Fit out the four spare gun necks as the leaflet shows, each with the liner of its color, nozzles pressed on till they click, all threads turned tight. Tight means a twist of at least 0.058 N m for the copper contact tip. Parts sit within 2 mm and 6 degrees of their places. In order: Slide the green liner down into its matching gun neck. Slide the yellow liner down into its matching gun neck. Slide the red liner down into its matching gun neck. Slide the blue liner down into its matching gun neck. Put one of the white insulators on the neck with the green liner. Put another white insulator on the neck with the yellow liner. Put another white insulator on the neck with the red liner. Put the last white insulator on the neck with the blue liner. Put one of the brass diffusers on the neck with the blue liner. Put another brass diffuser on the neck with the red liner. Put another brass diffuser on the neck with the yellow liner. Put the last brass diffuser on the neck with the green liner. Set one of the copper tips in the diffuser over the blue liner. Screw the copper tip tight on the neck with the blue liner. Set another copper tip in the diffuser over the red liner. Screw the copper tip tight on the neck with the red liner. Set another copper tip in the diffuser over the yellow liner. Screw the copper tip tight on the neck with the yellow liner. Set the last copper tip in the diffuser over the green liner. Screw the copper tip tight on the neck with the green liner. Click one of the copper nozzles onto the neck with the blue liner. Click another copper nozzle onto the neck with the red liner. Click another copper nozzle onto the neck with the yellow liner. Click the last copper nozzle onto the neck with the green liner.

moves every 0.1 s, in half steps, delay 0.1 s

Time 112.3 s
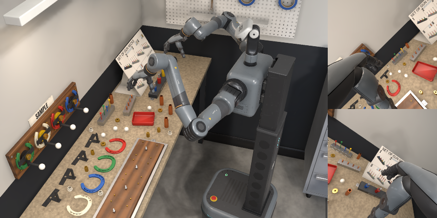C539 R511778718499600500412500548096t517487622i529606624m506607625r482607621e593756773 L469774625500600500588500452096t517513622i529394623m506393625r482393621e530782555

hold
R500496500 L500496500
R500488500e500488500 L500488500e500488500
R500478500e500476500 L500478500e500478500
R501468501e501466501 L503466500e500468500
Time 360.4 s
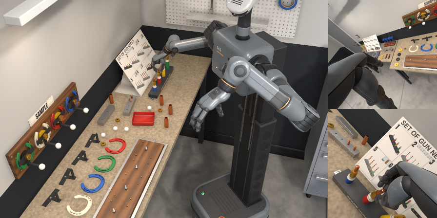C539 R485833762501600499400501498019t517530624i525565625m506564624r487540567e594764745 L537726507500600500590500544096t517513622i529394623m506393625r482393621e629734516

R497496503499412501500e442500523
R496496502499404501500
R497496500497398500500
R497496500497398500500t500502500i500498500m500499500
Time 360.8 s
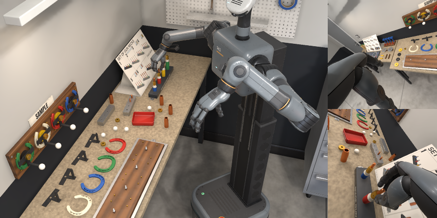C539 R485833762500600500423500437019t517530624i525565625m506564624r487540567e582760753 L536726507500600501590500544096t517513622i529394623m506393625r482393621e629734516

R496496502497398500500t500506500i499494500m500495500
R496496502499398499500
R497494500499400499500t500506500i499494500m500495500
R499494501499400499500t500505500i499494500m500495500
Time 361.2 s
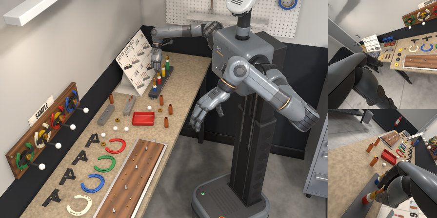C539 R484833762500600499488499401010t517534624i525560625m506560625r487540567e562760755 L536726507500600500590500544096t517513622i529394623m506393625r482393621e629734516

R499496501499398499500t500500499i499494500m500495500
R497496500500402500500i500498499m500495500e432470498
R497496500501434499500t500502499i500498499m500497500e455464502
R499496501501472499500t500510498i499493498m500498499r500500499
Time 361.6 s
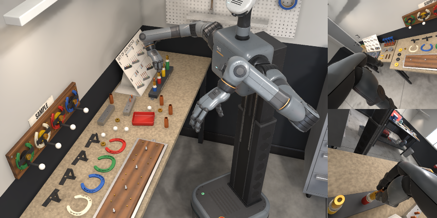C539 R484833762500600498559499419004t517535624i524556626m506554625r487540567e545757754 L536726507500600500590500544096t517513622i529394623m506393625r482393621e629734516

Rt501517495i499489496m500496496r500500497
Rt502517494i499488495m500495496
Rt502515495i499489496m500497498r500500497
Rr500500497
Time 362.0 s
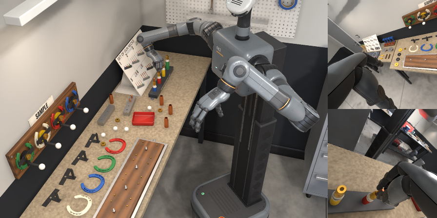C539 R484832762500600499569499427000t516538623i524556625m506552623r487540564e543755754 L536726507500600500590500544096t517513622i529394623m506393625r482393621e629734516

Rr500500497
R500496497i499488496r500500497
hold
Rt503516494i499487495m500497499r500501497
